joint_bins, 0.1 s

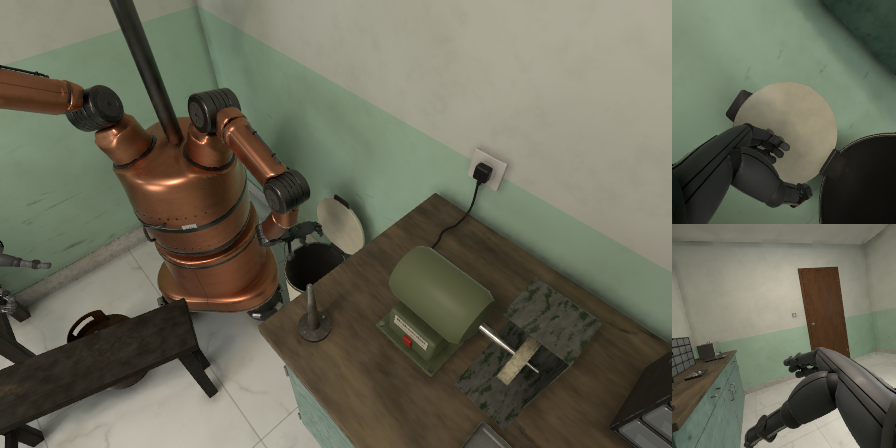R joints 4 38 1 97 -78 -46 97, 603 -35 1004, 8 92 -38, 96 3 28, 81, tips 13 -10 103, 18 89 104, 3 90 105, -11 90 102. L joints 47 87 -10 111 69 -69 30, 72 423 497, -26 24 -93, 56 -75 -35, 48, tips 13 -9 105, 18 -69 105, 3 -70 105, -11 -70 102. Torso joints 16. Camera 978 575 1626, -66 -5 -75, -5 100 -2

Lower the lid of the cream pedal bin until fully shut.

128 128 128 128 128 128 127 255 128 128 128 128 128 128 128 128 128 128 128 128 131 114 130 137 133 127 126 118 129 120 127 128 132 128 128 129 128 128 129 128 129
